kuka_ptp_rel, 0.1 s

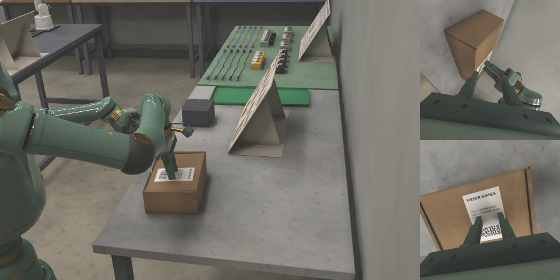R joints 68 13 -78 80 89 -111 133, 511 -52 89, 14 -8 -99, -55 -83 -1, 35. L joints 20 29 -23 92 117 -63 48, 491 103 132, 30 -92 -26, 30 -16 94, 50. Torso joints 368. Base. Camera 67 -1192 805, 40 80 -45, 88 -47 -4

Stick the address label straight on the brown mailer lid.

R: PTP_REL {A1 0.23, A2 0.07, A3 0.01, A4 0.30, A5 0.39, A6 -0.35, A7 0.34}
R: GRIP(34.8)
